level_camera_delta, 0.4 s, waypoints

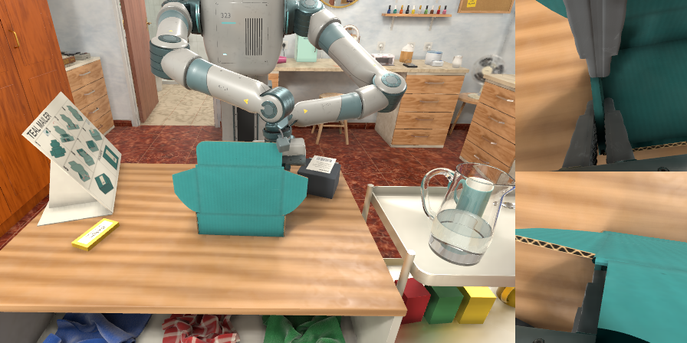R 66 466 717, 9 100 0, -100 9 5, 0. L 75 516 759, -1 85 -53, -100 2 4, 9. Base. Camera 547, 0 47 88, 100 -1 0

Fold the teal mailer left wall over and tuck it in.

R500500500500500501500 L501501498500500499521 B500500500
